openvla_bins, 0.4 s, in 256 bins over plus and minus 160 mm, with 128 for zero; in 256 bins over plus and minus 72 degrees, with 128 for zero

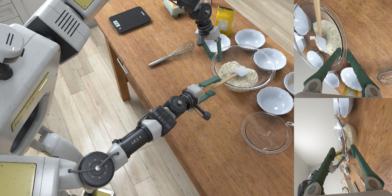R 274 -48 1187, 72 -35 60, -16 76 63, 55. L 324 -186 1345, 41 70 58, -74 -11 66, 13. Camera 1087, -9 -60 -79

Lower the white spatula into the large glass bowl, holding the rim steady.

101 138 103 128 128 128 114 128 128 128 128 128 128 0
